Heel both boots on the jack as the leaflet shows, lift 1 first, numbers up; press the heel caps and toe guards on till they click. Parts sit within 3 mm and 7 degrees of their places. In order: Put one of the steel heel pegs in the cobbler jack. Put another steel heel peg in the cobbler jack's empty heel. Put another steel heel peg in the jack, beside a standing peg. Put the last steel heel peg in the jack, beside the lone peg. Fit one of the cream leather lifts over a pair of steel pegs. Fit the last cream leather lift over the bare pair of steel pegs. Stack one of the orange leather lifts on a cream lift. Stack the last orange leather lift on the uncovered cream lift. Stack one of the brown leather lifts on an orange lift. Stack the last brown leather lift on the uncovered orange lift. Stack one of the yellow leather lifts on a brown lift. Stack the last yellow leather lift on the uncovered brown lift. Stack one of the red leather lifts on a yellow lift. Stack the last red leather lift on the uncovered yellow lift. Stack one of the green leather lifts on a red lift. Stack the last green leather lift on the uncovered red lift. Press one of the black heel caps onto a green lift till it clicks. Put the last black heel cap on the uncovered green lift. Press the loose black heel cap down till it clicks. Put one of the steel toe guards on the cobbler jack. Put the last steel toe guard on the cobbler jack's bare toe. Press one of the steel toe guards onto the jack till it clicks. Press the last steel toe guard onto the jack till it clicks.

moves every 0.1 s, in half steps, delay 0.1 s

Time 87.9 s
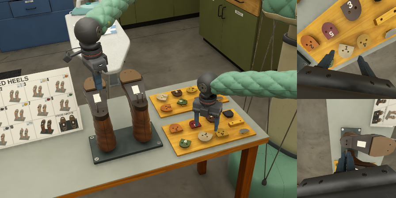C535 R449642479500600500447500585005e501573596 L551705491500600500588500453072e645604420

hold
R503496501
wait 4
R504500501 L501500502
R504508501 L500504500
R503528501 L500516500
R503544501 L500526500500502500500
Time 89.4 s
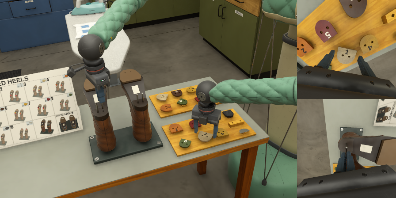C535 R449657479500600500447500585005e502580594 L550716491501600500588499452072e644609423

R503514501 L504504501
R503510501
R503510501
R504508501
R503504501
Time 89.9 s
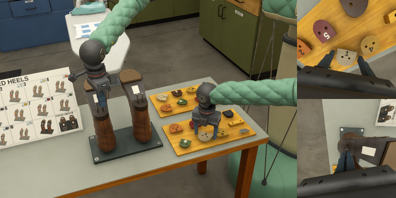C535 R449661479500600500447500585005e503582593 L551717491500600500588499452072e644610424

R503500501
hold
hold
L500498500501500502474
hold
hold
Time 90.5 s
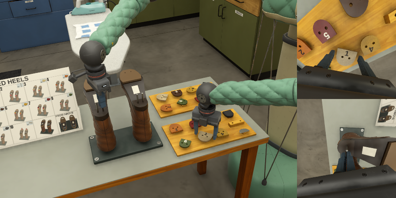C535 R449662479500600500447500585005e503583593 L550717491500600500588500452066e644610424

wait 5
L503498501
hold
hold
R503498501500500500515
hold
hold
hold
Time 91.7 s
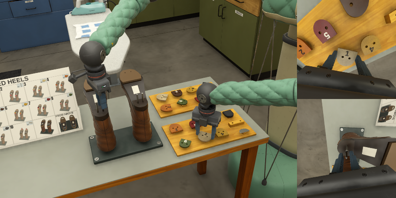C535 R449662479500600500447500585020e503583593 L550718491500600500588500452057e645611424

hold
hold
R503490501
R503482501
R506460504
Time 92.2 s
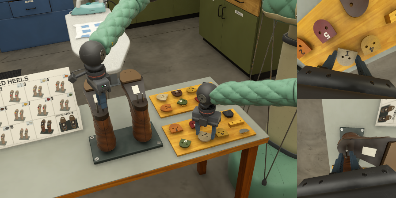C535 R449661479500600500447500585020e503583593 L550718491500600500588500452057e645610424

R510434511500502500500
R520424527500506500540
R535438549500512500540
R547462572500516500540 L501494502
R556480584500518500529 L501490502
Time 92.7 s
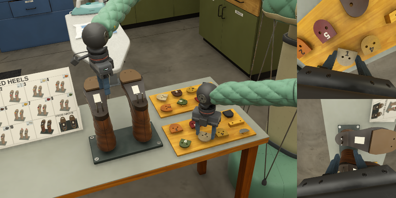C535 R454647486499600500452500588054e500576603 L550718491500600500588500452057e645610424

R562494588499520498500 L501472502
R562500590501522497500 L502448499
R562500590501522497500 L499422498
R564498589501520497500e501500580 L495402498500498500500
R564498589499520498500 L481392500499492498500
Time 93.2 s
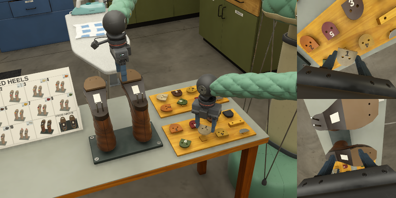C535 R469646509499600500469500595072e497576630 L550705491499600500588501452057e645606421

R565498591500520500500 L457390499499484498500
R563500592502522499500 L431392497500476500500
R564502594501522497500 L408388497500468500500
R563514592501522497500 L396388495500462500500
R562534590500520500500 L394388496500462500500
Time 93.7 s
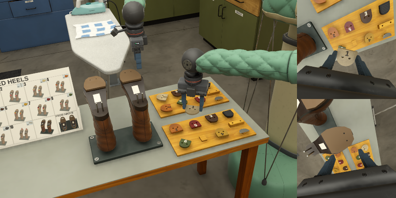C535 R484647533500600500487500599072e500575656 L533677491500600500596500471057e637594420

R567560591500520500500 L394386494500462500500
R568582593501520497500 L394386496500462500500
R565598591501522497500e529530562 L394394496499462503500
R562604588500522500500e529526556 L396406495499462503500
R556606580500520500500 L401428496501464502500
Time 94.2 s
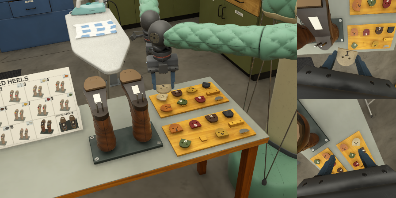C535 R500667557500600500506500600072e507580677 L505650489501600500600499505057e619582429

R547604566500520500500 L409454495500468500500
R536606547500520500500 L426478495498474501500
R521606524500520500500 L450490497499482503500
R510596509500520500500 L475496496499490503500
R505580502500516500500
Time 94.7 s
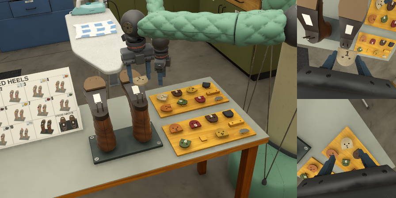C535 R508695569500600500524500597072e513588686 L485641488501600500596499528057e604577441

R504554501500510500500
R504528501500506500500e494514479
R502510499e494506483
hold
hold
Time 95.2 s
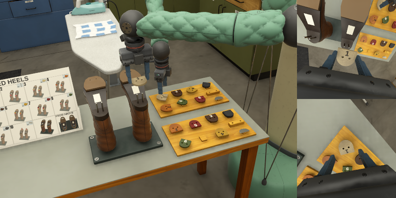C535 R509706570500600500531500595072e514594683 L485641488500600500596500529057e603577442

hold
hold
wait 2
R504496499 L506496498
hold
R504496499
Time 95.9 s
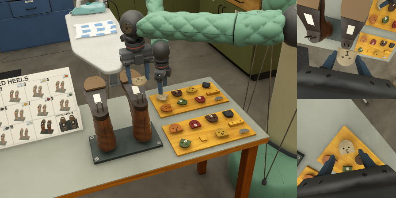C535 R509706569500600500531500595072e514594683 L485641488500600500596500529057e604577442

hold
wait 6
R502500499 L503500503
R502504499501498502500 L502506506
R503514501501496502500 L499522509500498500500
R503526501 L498536511
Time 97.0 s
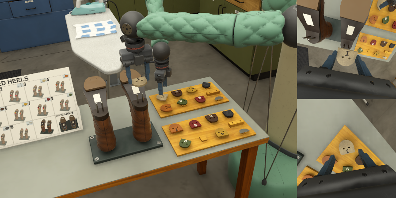C535 R509707569500600500530500595072e514594682 L485643489500600500596500529057e603577442

R503536501500498500500 L499544509
R502538499 L502546506
R504534499 L503540503
R504526499 L504528501
R503514501 L504516499
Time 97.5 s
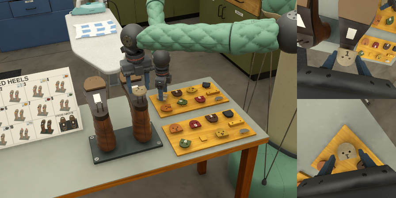C535 R509716569500600500529500596072e514598680 L484654491501600500595499530057e602583446

R503504501 L504510501
L503506501
L503502501
hold
L504498499
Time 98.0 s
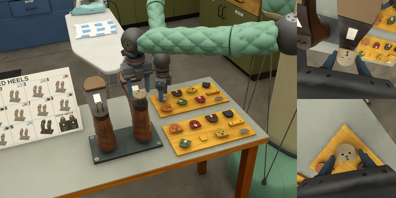C535 R509718569500600500529500596072e514600679 L484657491501600500595500530057e602585446

R502496499500500500474
hold
hold
hold
hold
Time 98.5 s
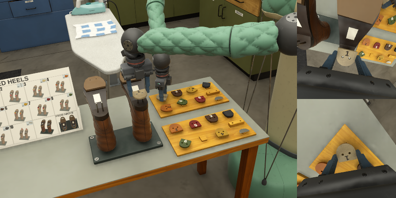C535 R509718569500600500529500596057e514599679 L484657491501600500595500530057e602585446

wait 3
L503502501
L504510501
L504524501
L504534499
L504534501
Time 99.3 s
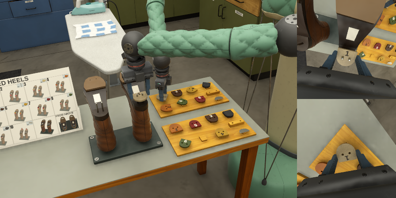C535 R509718569500600500529500596057e514599679 L484661491501600500595499530057e602586447

L504526499
L504512499
L504502501501500502514
hold
hold
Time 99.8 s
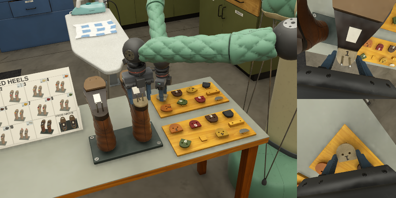C535 R509718569500600500529500596057e514599679 L484667491500600500595500530070e603589448

hold
L502496499
hold
hold
L504486501
L504472501
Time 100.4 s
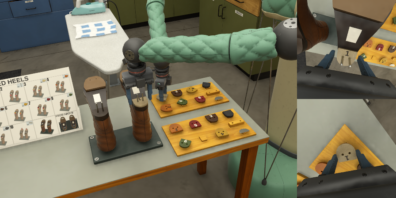C535 R509718569500600500529500596057e514599679 L484667491500600500595500530071e603589448

L506442500
L511418502
L529410511
L554426521
L581464530
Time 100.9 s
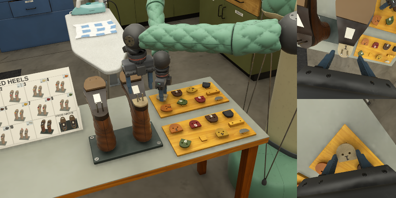C535 R509718569500600500529500596057e514599679 L486652492500600500595500530071e604582443

L599500539
R502488499 L607544544
R502474499 L607574544501502497500
R502444499 L592600537
R502414499 L572612527
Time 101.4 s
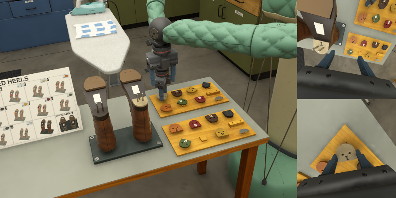C535 R509715569500600500529500596057e514599680 L510655502500600500596500529071e616586432

R501388497500502500500 L545618518500502500500
R500378494500508500500e490452514 L520614508
R489372481500526500500 L509616501
R476370462502548499500 L504614499
R467372444502568499500 L504602499500502500500
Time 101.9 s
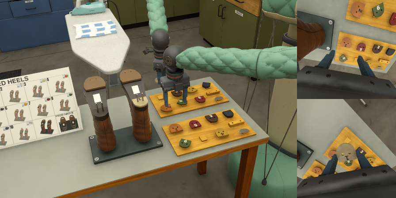C535 R507688568499600499537501593057e513587686 L520686505500600500596500528071e621601435

R460372431500584500500 L502584499
R454372427500592500500e470482441 L502556499
R454374425500592500500e467478433 L504528501
R454382425500594500500 L503506501
R454402427500594500500 L503498501
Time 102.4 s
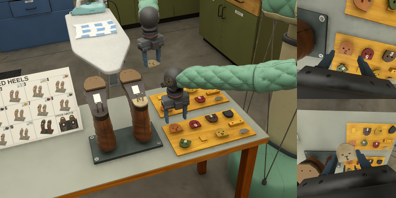C535 R496656551500600500590500544057e507581675 L520706505501600500596499527071e621610440

R454436427501594502500
R454466427501594502500
R454486427501594502500
R454494425501594502500
R454496427501592502500
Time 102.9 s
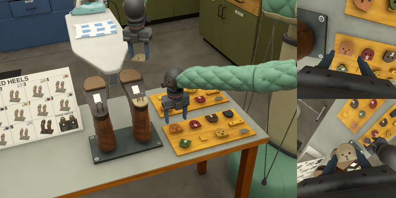C535 R483641532501600500592500462057e501582657 L520706506500600500596500527071e621611440

R454496427499594503500e491516410
R454496427499594503500
R454496425499594503500
R456498425500596500500
R455498429500594500500
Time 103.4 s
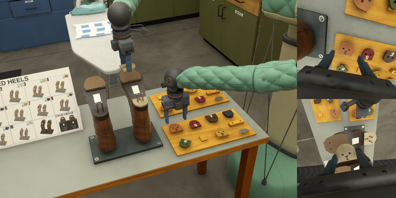C535 R471641512501600500533500405057e499586636 L520706505500600500596500527071e621611440

R454498427501594502500
R455496429501592502500
R457496428501592502500
R454496427499592503500
R454496427499592503500
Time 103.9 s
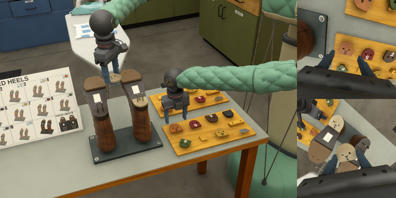C535 R458641494502600500451501413057e501588614 L520706505500600500596500527071e621611440

R458498430501590502500
R465496445501574502500
R476496458501554502500
R488496479499530503500
R497496492499512503500
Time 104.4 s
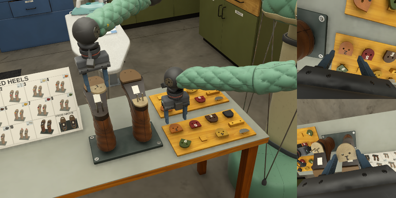C535 R447641478501600500406501466057e505587592 L520706505500600500596500527071e621610440

hold
hold
hold
hold
hold
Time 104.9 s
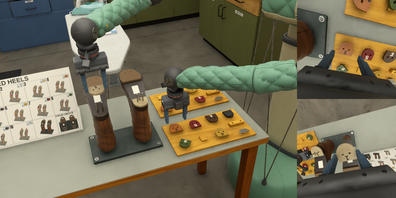C535 R446641477500600499404500471057e505587591 L520706506500600500596500527071e621610440

hold
hold
hold
hold
hold
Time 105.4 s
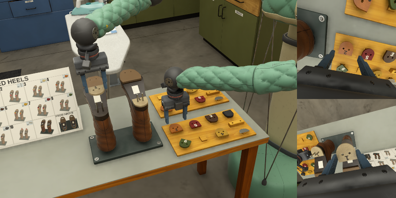C535 R447641477500600499404500470057e505587591 L520706505500600500596500527071e621611440

hold
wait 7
R503500501500502500500 L500500500
R501506504 L500504500500498500500
R502522510500502500500 L502514499
R500536513 L502526499
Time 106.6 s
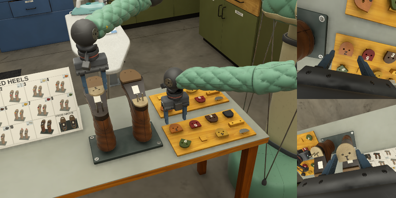C535 R446643477500600499404500471057e505587591 L520707505500600500596500528071e621611441

R502546510500502500500 L502536499
R502544506 L502538499
R503538503501502502500 L504534501
R503528503 L504526501
R504518501 L502514499
